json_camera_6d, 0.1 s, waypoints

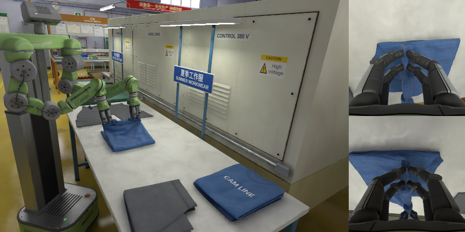R -452 39 1480, 13 93 34, -51 -23 83, 1, tips 19 -8 146, 18 10 147, -18 5 146, -18 -11 146. L -275 10 1583, 8 96 28, 52 20 -83, 1, tips 18 4 146, 18 -13 147, -18 -11 148, -18 7 147. Base. Camera 667, 5 -94 -33
{"right": {"position": [-0.452, 0.039, 1.480], "rotation": [-0.849, 0.280, -0.449, -0.513, -0.229, 0.827], "gripper": 0.001, "thumb": [0.019, -0.008, 0.146], "index": [0.018, 0.010, 0.147], "middle": [-0.018, 0.005, 0.146], "ring": [-0.018, -0.011, 0.146]}, "left": {"position": [-0.275, 0.010, 1.583], "rotation": [0.853, -0.209, 0.479, 0.517, 0.204, -0.831], "gripper": 0.001, "thumb": [0.018, 0.004, 0.146], "index": [0.018, -0.013, 0.147], "middle": [-0.018, -0.011, 0.148], "ring": [-0.018, 0.007, 0.147]}, "base": [0.000, 0.000, 0.000]}

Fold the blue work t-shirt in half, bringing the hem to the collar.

{"right": {"position": [-0.463, 0.056, 1.504], "rotation": [-0.850, 0.268, -0.454, -0.515, -0.233, 0.825], "gripper": 0.000, "thumb": [0.019, 0.018, 0.131], "index": [0.018, -0.028, 0.122], "middle": [-0.018, -0.029, 0.121], "ring": [-0.018, 0.025, 0.123]}, "left": {"position": [-0.287, 0.027, 1.607], "rotation": [0.852, -0.206, 0.481, 0.518, 0.214, -0.828], "gripper": 0.000, "thumb": [0.018, -0.022, 0.130], "index": [0.018, 0.026, 0.122], "middle": [-0.018, 0.029, 0.120], "ring": [-0.018, -0.032, 0.120]}, "base": [0.000, 0.000, 0.000]}
